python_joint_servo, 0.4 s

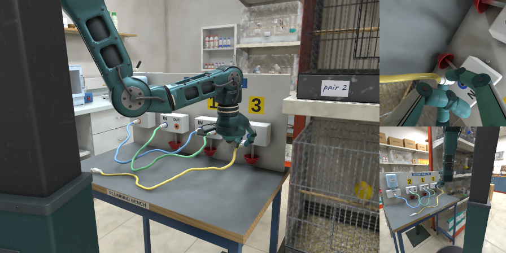R joints 57 14 91 2 -102 -35, 386 -358 973, 63 -26 -73, 68 -27 68, 23, tips 0 30 107, 12 7 151, -13 7 151. Torso joints 845. Base. Camera -443 -371 1236, 95 21 -24, 21 -98 -2
arm.servo_j([0.993, 0.245, 1.584, 0.030, -1.780, -0.606])
arm.gripper.move(0.023)
arm.move_thumb(0.000, 0.030, 0.107)
arm.move_index(0.012, 0.007, 0.151)
arm.move_middle(-0.013, 0.007, 0.151)
torso.move(0.845)
base.move(0.000, 0.000, 0.000)

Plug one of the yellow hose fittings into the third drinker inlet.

arm.servo_j([0.990, 0.265, 1.556, 0.031, -1.774, -0.631])
arm.gripper.move(0.019)
arm.move_index(-0.010, -0.006, 0.134)
arm.move_middle(0.010, -0.006, 0.135)
